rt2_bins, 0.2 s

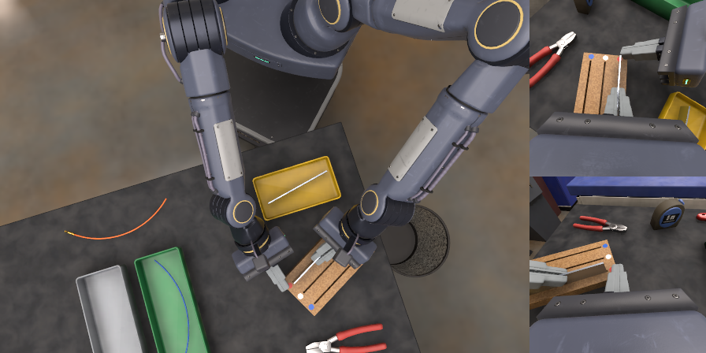R 615 342 45, 42 70 -58, 86 -51 0, 0. L 529 384 60, 58 -17 -79, -29 -96 0, 2. Camera 530 265 938, -11 -7 -99, -47 88 -1

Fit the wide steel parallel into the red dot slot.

0 128 128 128 128 128 128 255 128 128 125 128 128 128 255
